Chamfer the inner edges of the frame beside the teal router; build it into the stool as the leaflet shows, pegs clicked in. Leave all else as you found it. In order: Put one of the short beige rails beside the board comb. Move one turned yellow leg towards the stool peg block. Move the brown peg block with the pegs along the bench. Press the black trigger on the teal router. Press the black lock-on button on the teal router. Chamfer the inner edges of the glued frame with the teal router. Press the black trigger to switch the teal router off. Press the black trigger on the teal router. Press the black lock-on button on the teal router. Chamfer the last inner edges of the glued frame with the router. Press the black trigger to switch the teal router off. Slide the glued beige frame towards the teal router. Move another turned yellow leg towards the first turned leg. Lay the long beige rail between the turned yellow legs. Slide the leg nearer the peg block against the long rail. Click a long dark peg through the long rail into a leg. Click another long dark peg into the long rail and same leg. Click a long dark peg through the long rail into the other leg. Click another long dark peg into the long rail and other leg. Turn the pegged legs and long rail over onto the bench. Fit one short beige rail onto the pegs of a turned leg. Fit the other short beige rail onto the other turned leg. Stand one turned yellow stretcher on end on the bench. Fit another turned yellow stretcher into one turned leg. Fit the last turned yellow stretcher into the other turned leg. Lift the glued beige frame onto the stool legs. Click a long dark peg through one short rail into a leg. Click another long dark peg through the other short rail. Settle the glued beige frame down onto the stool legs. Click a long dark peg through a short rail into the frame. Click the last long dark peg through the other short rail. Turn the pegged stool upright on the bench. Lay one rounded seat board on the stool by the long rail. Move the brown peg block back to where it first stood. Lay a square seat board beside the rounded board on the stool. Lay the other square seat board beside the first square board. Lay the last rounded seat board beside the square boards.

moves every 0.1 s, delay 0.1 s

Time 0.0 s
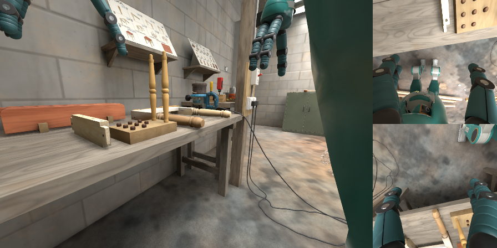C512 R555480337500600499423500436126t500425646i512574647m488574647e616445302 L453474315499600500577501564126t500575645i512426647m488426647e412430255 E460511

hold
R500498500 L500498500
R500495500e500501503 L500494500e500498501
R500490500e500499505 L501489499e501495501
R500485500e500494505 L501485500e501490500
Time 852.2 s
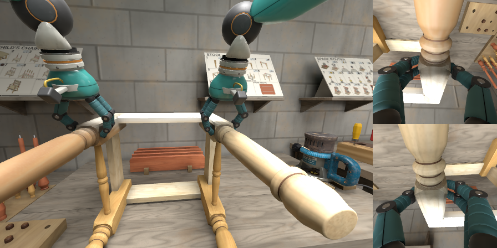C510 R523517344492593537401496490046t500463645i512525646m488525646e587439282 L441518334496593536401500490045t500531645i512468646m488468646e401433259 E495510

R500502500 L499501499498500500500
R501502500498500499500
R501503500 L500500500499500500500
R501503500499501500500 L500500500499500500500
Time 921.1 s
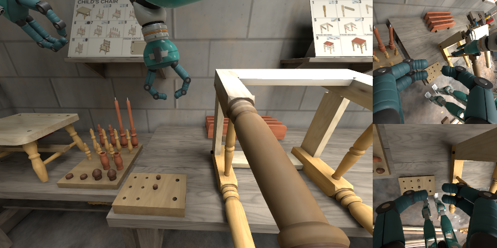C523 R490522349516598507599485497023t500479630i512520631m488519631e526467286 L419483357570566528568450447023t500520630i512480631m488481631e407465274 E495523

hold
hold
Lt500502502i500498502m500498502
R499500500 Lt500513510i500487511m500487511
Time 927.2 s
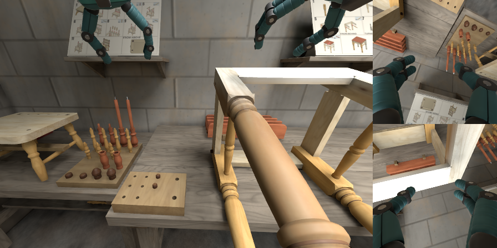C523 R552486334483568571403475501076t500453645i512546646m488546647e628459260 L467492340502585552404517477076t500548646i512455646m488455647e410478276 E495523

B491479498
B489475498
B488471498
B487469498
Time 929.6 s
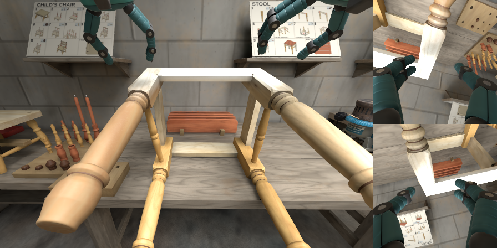C523 R555490333489574567402482503076t500453645i512546646m488546647e627459260 L469493338502584553402512485076t500547646i512455646m488455647e409477275 E495523

R509525488489499488500 L512511484503516512500
R504513493494500493500 L506504491502510507500
hold
R500500500
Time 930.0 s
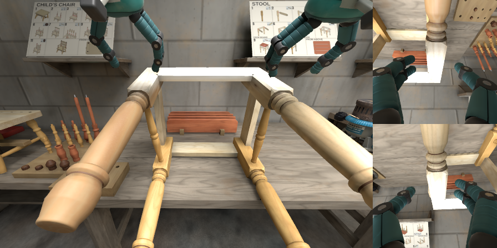C523 R559498329500582557400498504076t500453645i512546646m488546647e625460263 L473496332500582557400497504076t500547646i512455646m488455647e409475275 E495523

hold
E499498
E489483
E473460
E462443
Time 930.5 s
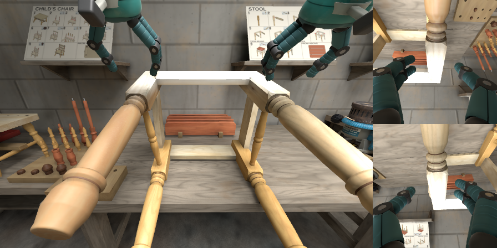C521 R557499330499583556400498502076t500453645i512546646m488546647e624461266 L471497331499582557400498501076t500547646i512455646m488455647e407476273 E494521

E464446
hold
hold
hold
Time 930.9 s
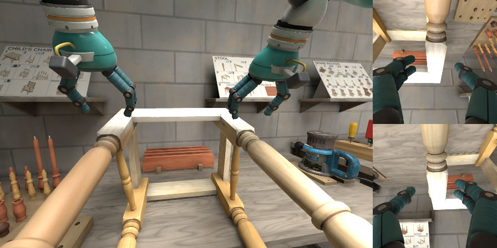C509 R542504336491583556401498488076t500453645i512546646m488546647e618466282 L457502326491582556401498487076t500547646i512455646m488455647e402482259 E486509

hold
hold
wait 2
R497505506500499500500 L499507504
R495511512501499500500 L497515509501499499500
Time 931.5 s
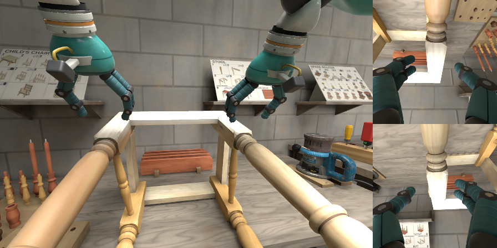C509 R541504337491582556401498487076t500453645i512546646m488546647e617466283 L456503326491582556401498487076t500547646i512455646m488455647e401482259 E485508

R494516514501499501500 L496521511501498498500
R494517513501499501500 L496523510501498498500
R496516508 L498520507
R498514504 L499517503501500500500
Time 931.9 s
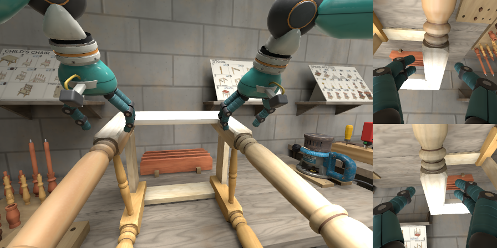C509 R538511343489582557401497486076t500453645i512546646m488546647e615470285 L454512330491582556401500484076t500547646i512455646m488455647e401487257 E485508

R499514501 L500515501
R500515500 L500515500
R500512500 L500512501
R500509500 L500509500
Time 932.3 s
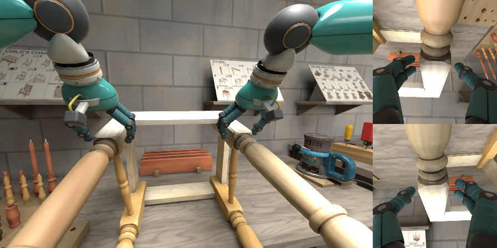C509 R538517343489582557401497486076t500453645i512546646m488546647e615473286 L454518331491581557401500485076t500547646i512455646m488455647e401491256 E485508

L500505500
hold
R500500500 L500500500
hold
Rt500505500i500496500m500496500 Lt500496500i500505500m500504500
Ri500495500m500495500 Lt500495500m500505500
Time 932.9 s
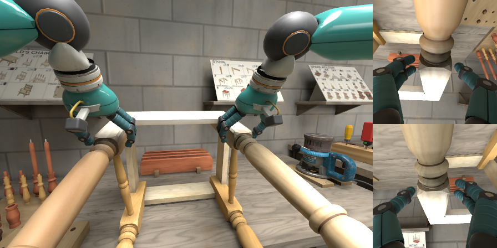C509 R538519343489582557401497486076t500453645i512546646m488546647e615474286 L454520331491582557401500485076t500547646i512455646m488455647e401492256 E485508

Rt500505500i500495500 Li500505500
Rt500505500i500495500m500495500 Lt500496500i500505500m500505500
Rt500505500i500495500m500495500 Lt500496500i500505500m500505500
Rt500505500i500495500m500495500 Lt500496500i500505500m500505500
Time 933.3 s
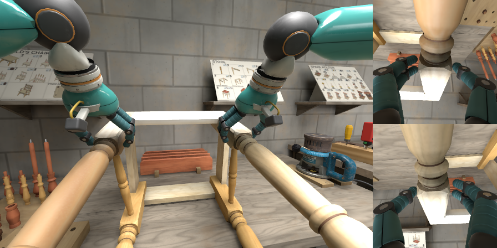C509 R538519343489582557401497486066t500458645i512541646m488541647e615474286 L454520331491582557401500485066t500543646i512460646m488459647e401492256 E485508

Rt500505500i500495500m500495500 Lt500495500i500505500m500505500
Rt500505500i500495500m500495500 Lt500495500i500505500m500505500
Rt500505500i500495500m500495500 Lt500495500i500505500m500505500
Rt500505500i500495500m500495500 Lt500495500i500505500m500505500
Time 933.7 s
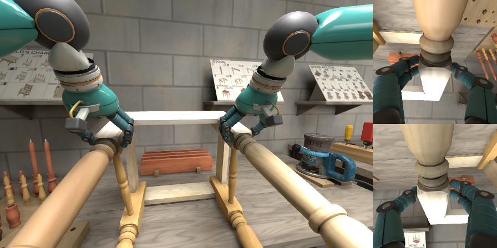C509 R538519343489582557401497486054t500464645i512535646m488535647e615474286 L454520331491581557401500485055t500537646i512466646m488465647e401492256 E485508

Rt500499500i500495500m500495500 Lt500495500i500505500m500505500
Rt500505499m500496499 Lt500499500i500500501m500501500
Rt500518495i500488497m500487497 Lt500488497i500509498m500509498
Rt500530490i500480494m500480494 Lt500476492i500518495m500518495
Rt500532488i500477493m500476493 Lt500467488i500525492m500525492
Rt500532488i500476493m500475493
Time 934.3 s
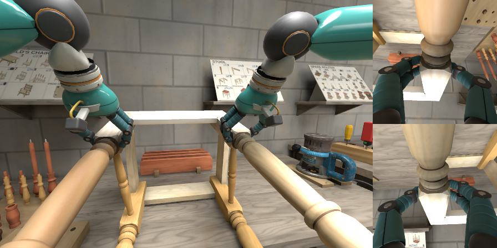C509 R538519343489582557401497486046t500468645i512531646m488531646e615474286 L454520331491582557401500485046t500533645i512469646m488469646e401492256 E485508

Lt500468488i500525492m500525492
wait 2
R500498500 L501498500
R500497500 L501497501
R501495501 L501496502
R501494502 L502494502
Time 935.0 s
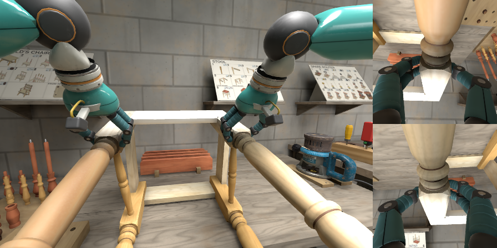C509 R538519344489582556401497486046t500468645i512531646m488531646e615474286 L454520331491582557401500485046t500532645i512470646m488469646e401492256 E485508

R501495503 L502494502
R502497504 L503497502
R503497505501499500500 L504499503
R503498505 L504498503501499500500
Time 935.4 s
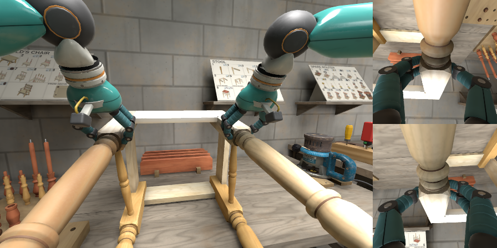C509 R539518345489582557401497485046t500468645i512531646m488531647e615474285 L455519332491582557401500484045t500532645i512470646m488470646e402491257 E485508

R503497504 L504498503
R503497504 L504497503
R503497505500499500500 L504497503
R503498505 L504498503
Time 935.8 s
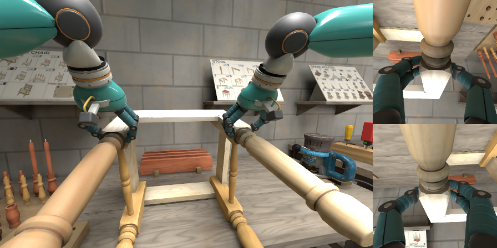C509 R541517348488581557401497484046t500468645i512531646m488531647e616473285 L457518334491581557401500484045t500532645i512470646m488470646e404491258 E485508

R503499504 L504498503501499500500
R502499502501500500500
R501499501
L501499499
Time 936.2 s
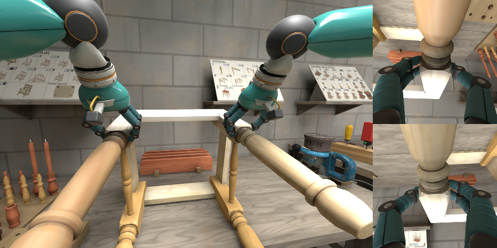C509 R542517350488581557401497484046t500468645i512531646m488531647e616473284 L458518335490581558402500483045t500532645i512470646m488470646e406490260 E485508

hold
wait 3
R499498499
R499498499500500499500 L500498500500500499500
R499497499
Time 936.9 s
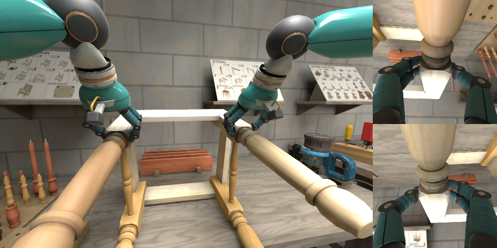C509 R542517350488581557401497484046t500468645i512531646m488531647e616473284 L458518335490581558402500483045t500532645i512470646m488470646e406491260 E485508

R499496498500500499500 L500499499500501499500
R500496498500501499500 L500499499
R499496498 L500498499500500499500
R499497499500500499500 L500498500
